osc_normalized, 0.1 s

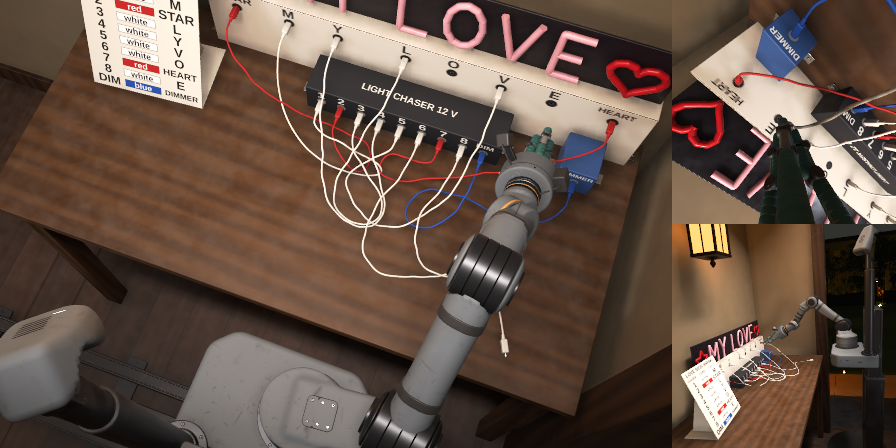R 712 -240 185, 86 -8 -50, -50 4 -86, 16. Base. Camera -75 -123 1522, 34 14 -93, 35 -94 -1

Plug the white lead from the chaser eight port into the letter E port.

[0.075, 0.003, -0.024, 0.004, 0.003, 0.031, 0.86, 0.000, 0.000, 0.000]
